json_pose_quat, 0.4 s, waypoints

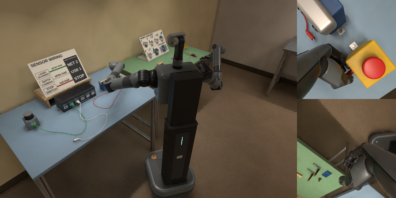R 541 -451 220, 68 69 -27, -27 -11 -96, 26, tips 17 25 124, 25 68 125, 6 68 125, -13 41 66. L 648 346 50, 47 -60 -65, 31 -57 76, 16, tips 17 -31 124, 25 -63 125, 6 -63 125, -13 -40 66. Base. Camera -1068 467 1091, 78 -19 -60, -23 -97 0
{"right": {"position": [0.541, -0.451, 0.220], "rotation": [0.572, -0.718, 0.346, -0.195], "gripper": 0.026, "thumb": [0.017, 0.025, 0.124], "index": [0.025, 0.068, 0.125], "middle": [0.006, 0.068, 0.125], "ring": [-0.013, 0.041, 0.066]}, "left": {"position": [0.648, 0.346, 0.050], "rotation": [0.390, 0.873, 0.246, 0.157], "gripper": 0.016, "thumb": [0.017, -0.031, 0.124], "index": [0.025, -0.063, 0.125], "middle": [0.006, -0.063, 0.125], "ring": [-0.013, -0.040, 0.066]}, "base": [0.000, 0.000, 0.000]}

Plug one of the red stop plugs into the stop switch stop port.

{"right": {"ring": [-0.013, 0.041, 0.067]}, "left": {"position": [0.648, 0.345, 0.049], "gripper": 0.006, "thumb": [0.017, -0.036, 0.124], "index": [0.025, -0.058, 0.125], "middle": [0.006, -0.057, 0.125]}}
